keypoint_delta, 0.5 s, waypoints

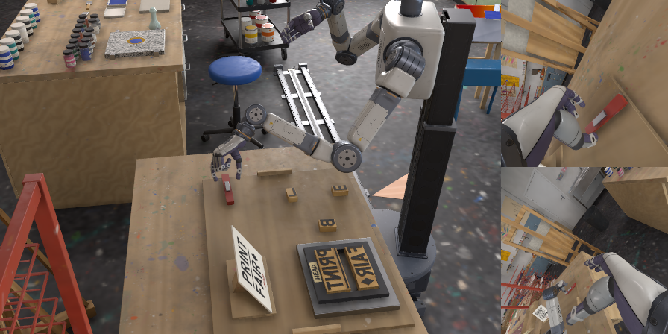R 160 732 1879, -26 14 -95, -89 35 29, 96, tips 15 -12 123, 21 106 124, 4 106 125, -13 107 122, -28 104 102. L -96 1022 1371, 5 90 -44, 99 3 17, 38, tips 16 -10 124, 15 -83 125, 7 -43 74, -10 -40 66, -22 -39 59. Base. Camera 1092, -1 58 81, 100 2 0

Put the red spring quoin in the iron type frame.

R500500500 L501521499487499499512500503t499491500i500511500m500500500r500500500l500500500 B500500500
